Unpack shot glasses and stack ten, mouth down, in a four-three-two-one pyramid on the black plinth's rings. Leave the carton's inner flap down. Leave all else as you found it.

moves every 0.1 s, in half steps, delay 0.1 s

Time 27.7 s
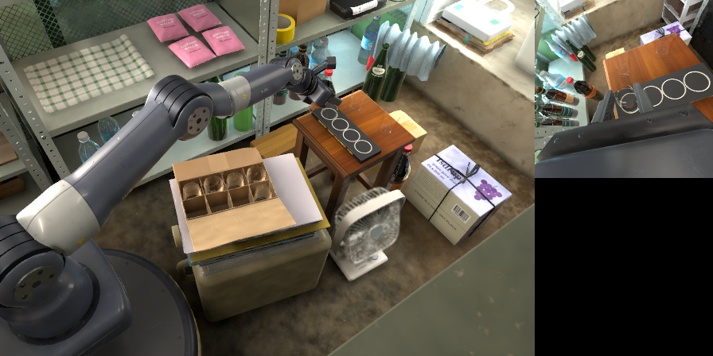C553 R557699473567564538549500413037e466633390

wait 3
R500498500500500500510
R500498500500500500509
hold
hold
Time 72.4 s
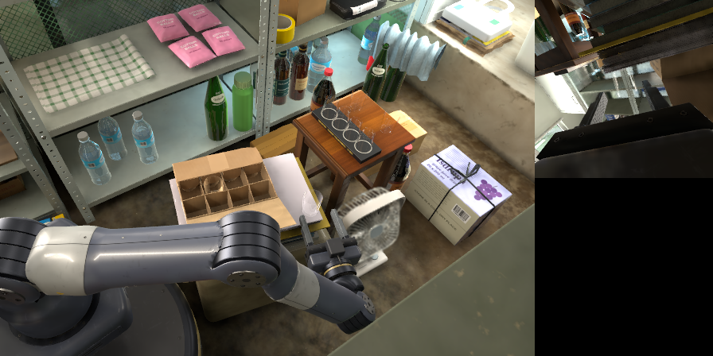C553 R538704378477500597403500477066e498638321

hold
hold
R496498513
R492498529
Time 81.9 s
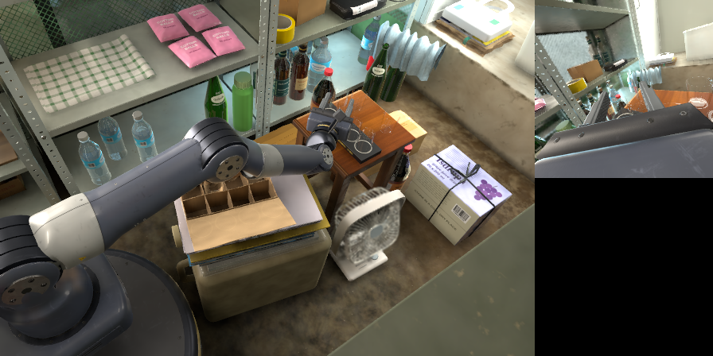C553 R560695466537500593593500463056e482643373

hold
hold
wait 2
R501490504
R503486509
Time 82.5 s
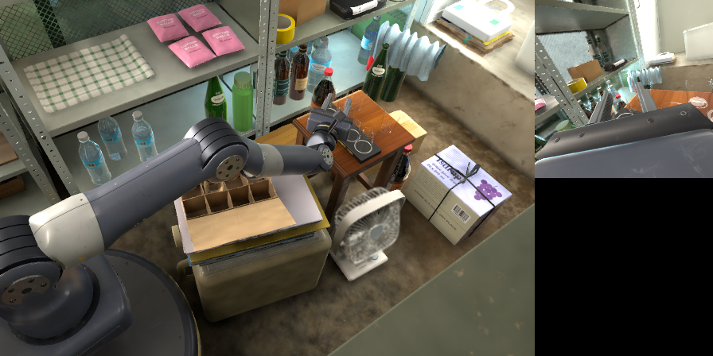C553 R560695466537500593593500463044e483643373

R504490514
R504498514
R501498509
R501496503
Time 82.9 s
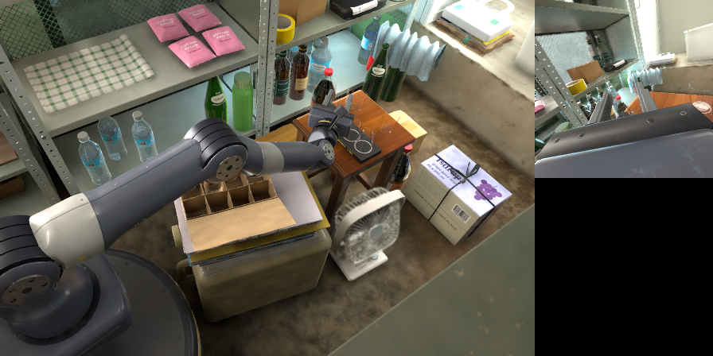C553 R560694469537500593593500463044e482644374

hold
hold
hold
R499502497
R499504497
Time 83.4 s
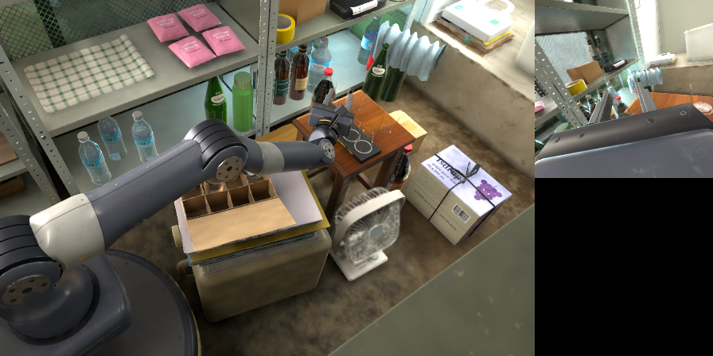C553 R561694469537500593593500463044e482645374

R500506500
R500504500
R498506499
R498506499
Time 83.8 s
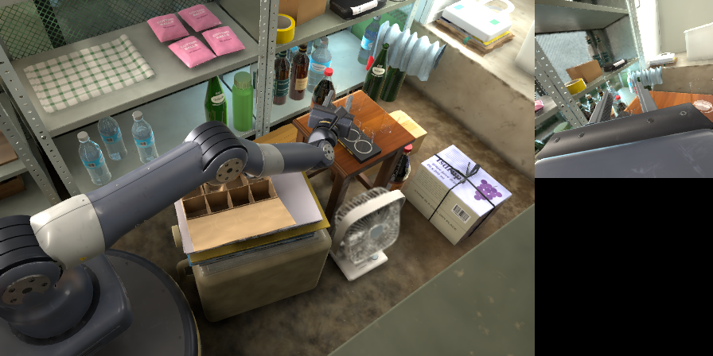C553 R561695469537500593593500463044e482646374

R500498500
hold
hold
R499498497
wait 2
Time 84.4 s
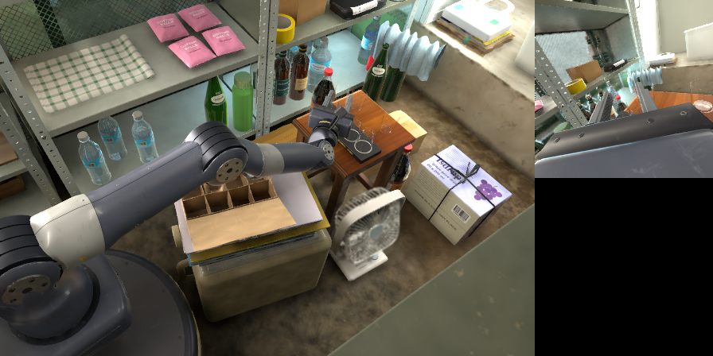C553 R561695469537500593593500463044e482646374

R498498499500500500512
hold
hold
hold
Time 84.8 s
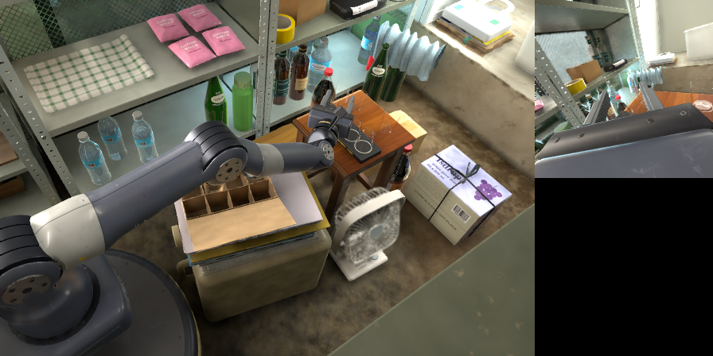C553 R561695469537500593593500463056e482646374

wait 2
R494488485
R489476471
R484464459
R477462454497498497460
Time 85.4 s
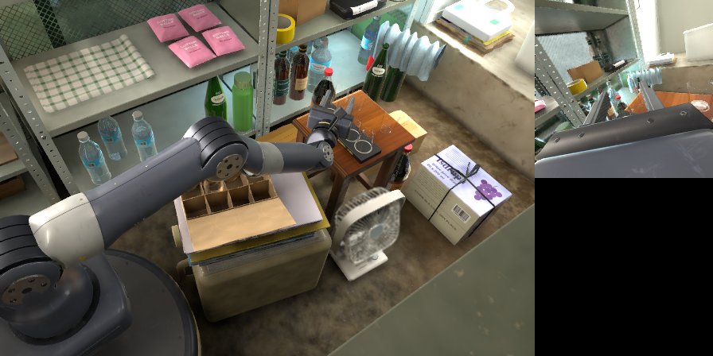C553 R560693466537500593593500463056e482641373

R463458446483488482460
R446458435466476463460
R430466430456466449464
R422478432450458441500
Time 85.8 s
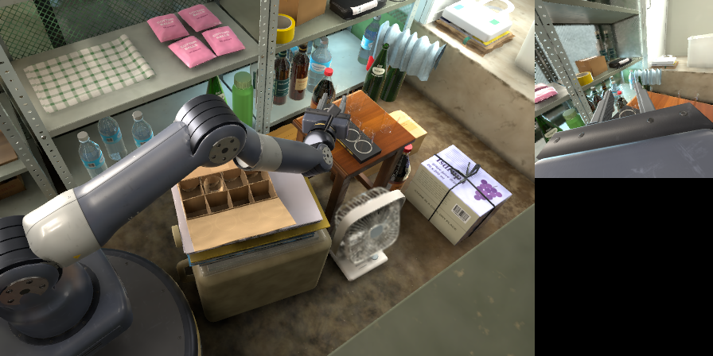C553 R552684455530507595594483472034e481621366

R422488436449452437500
R427492440452448435500
R431494441456444437500
R434496444460440438500
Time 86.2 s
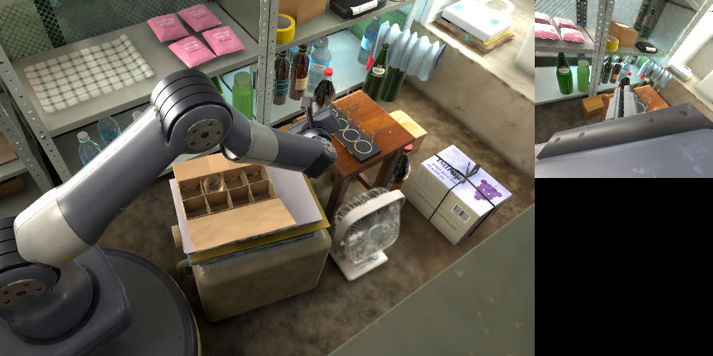C553 R534680440504537593573436523005e474599355

R436498445460436438500
R437500447461434439500
R439500450467432442500
R439502448468428445500
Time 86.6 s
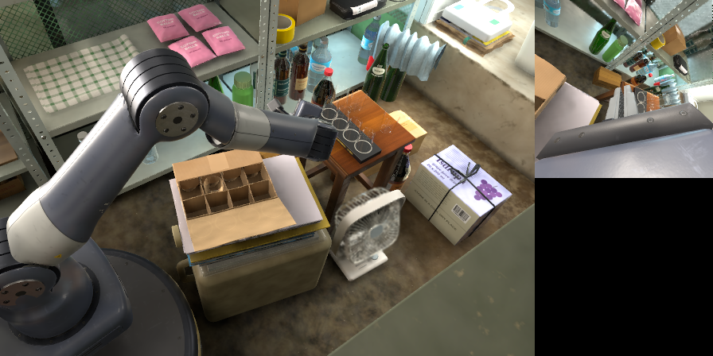C553 R522680430488561578526426562005e469591353

R439502450469426447500
R439504450471422448500
R439504448473420453500
R437506447473418455500
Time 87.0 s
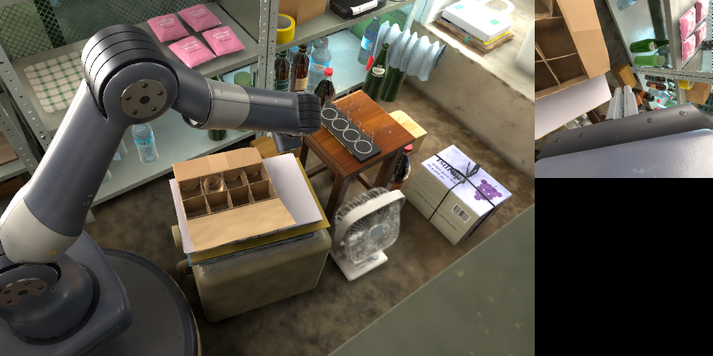C553 R509680419481582553460444573005e460583352

R436508447474416458500
R434510446475416462500
R429516442474416464500
R425522439473416466500
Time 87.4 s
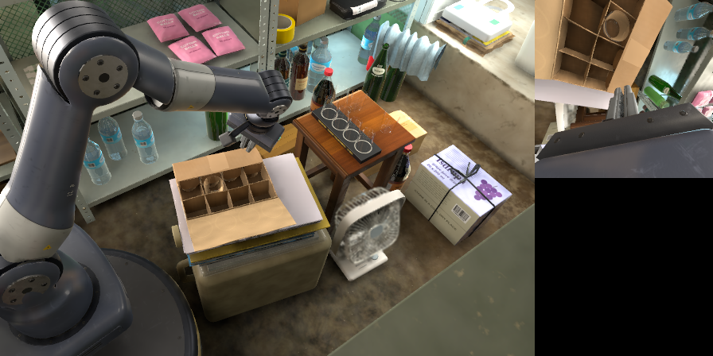C553 R495682408484596525411475539005e448576352

R427534442475422473500
R435544449480434478500
R462544468487460487500
R487538489495484496500
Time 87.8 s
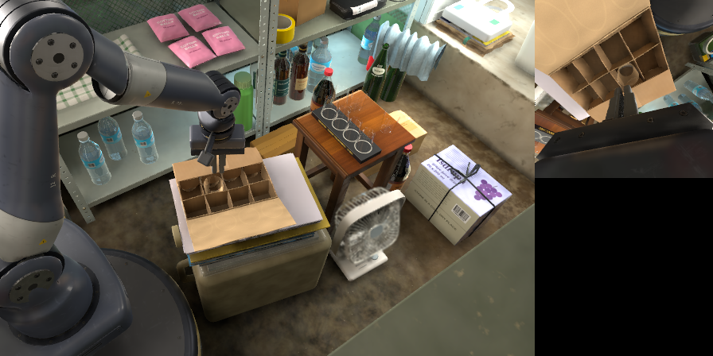C553 R479689396498600503401499485005e437571351

R498524499498496499500
hold
R501500498500500500500
R501498498
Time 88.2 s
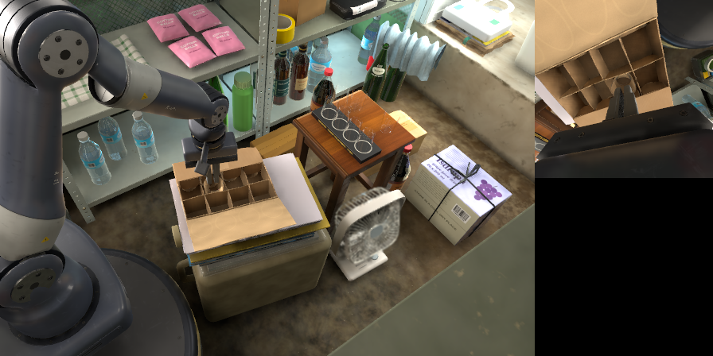C553 R477695395500600500403500477005e438572354

hold
hold
hold
R500514500
R501526498
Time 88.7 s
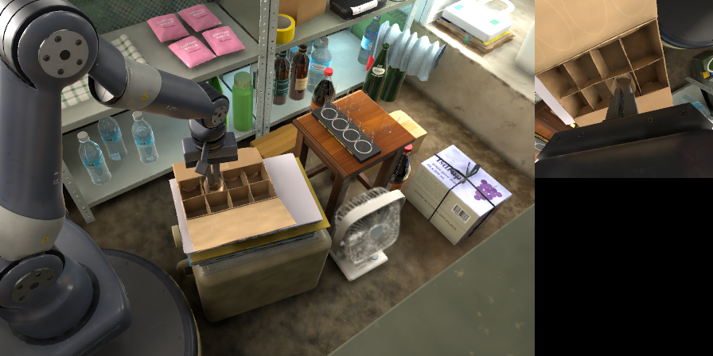C553 R477695395500600500403500477005e438572353

R501530498
R500528500
R500518500
R500506500500500500513
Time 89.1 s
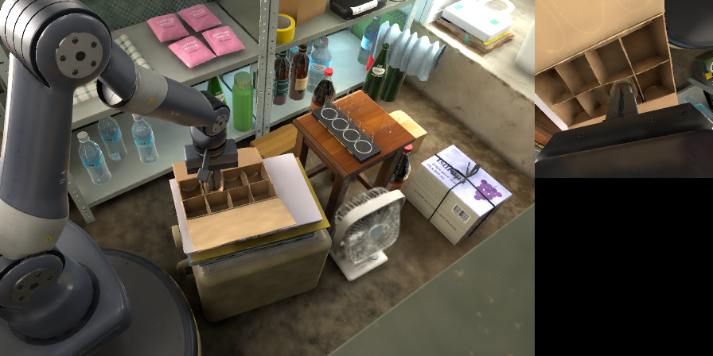C553 R477701395500600500403500477005e442575357

hold
hold
hold
hold
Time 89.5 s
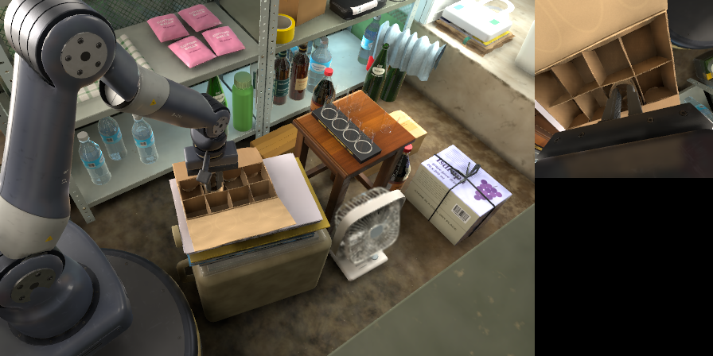C553 R477702395500600500403500477014e442575357

hold
hold
hold
R501496498
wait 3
R498482499
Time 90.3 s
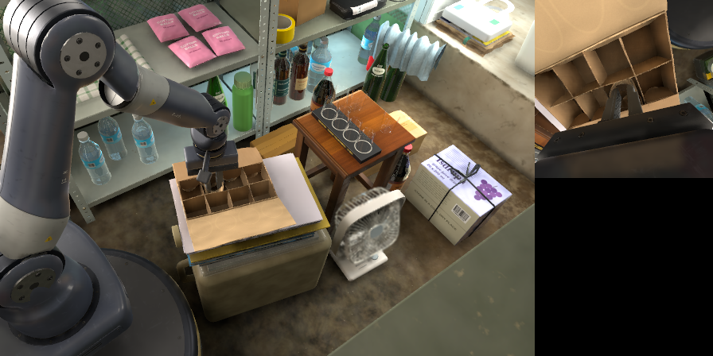C553 R477701394500600500403500477014e442575357

R498460499
R500440500
R501428498
R508418496
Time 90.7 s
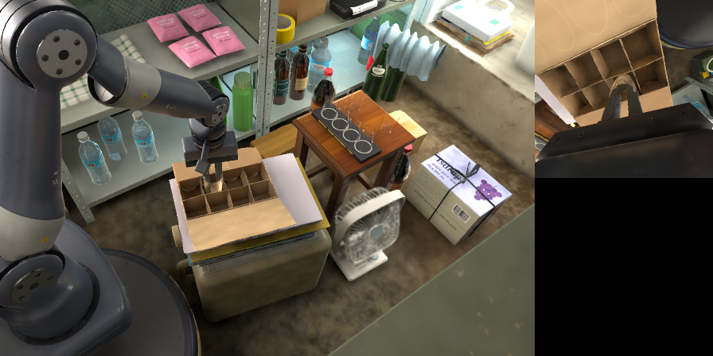C553 R477690395500600500403500477014e436570351

R521420494
R556434491
R591452486
R613480483
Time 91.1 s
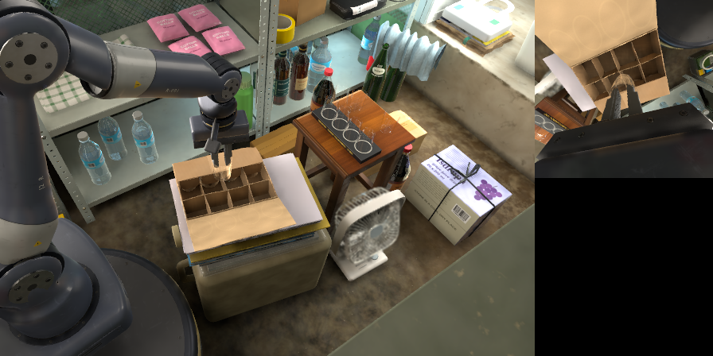C553 R489676393500600500403500477015e436569346

R620502483
R620520483
R618534482
R613546485
